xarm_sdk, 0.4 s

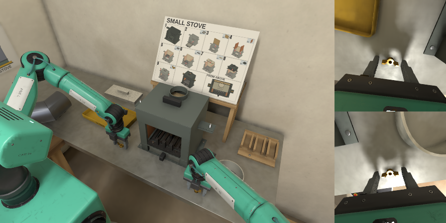R 461 -301 755, 0 0 -100, 8 -100 0, 56. L 475 130 757, -1 1 -100, 8 -100 -1, 56. Camera 38 -425 1581, 63 40 -67, 53 -85 -1
right.set_servo_cartesian([460.5, -300.9, 755.2, 180.0, 0.1, 4.4])
right.set_gripper_position(431)
left.set_servo_cartesian([474.8, 129.6, 757.0, -179.7, 0.3, 4.8])
left.set_gripper_position(431)

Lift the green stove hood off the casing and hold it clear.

right.set_servo_cartesian([460.3, -300.4, 818.8, 180.0, 0.1, 4.4])
left.set_servo_cartesian([475.3, 129.9, 808.0, -179.6, 0.3, 4.9])
